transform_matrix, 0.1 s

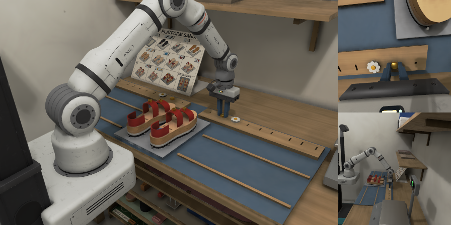R 648 -125 796, 0 0 -100, 4 100 0, 19. Base. Camera -320 -633 1390, 68 56 -48, 62 -78 -3
matrix: -0.999 0.038 0.005 0.648 0.038 0.999 0.001 -0.125 -0.005 0.001 -1.000 0.796; gripper: 0.019
base: 0.000 0.000 0.000

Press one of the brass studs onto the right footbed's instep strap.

matrix: -0.999 0.041 0.005 0.648 0.041 0.999 0.001 -0.125 -0.005 0.001 -1.000 0.795; gripper: 0.000
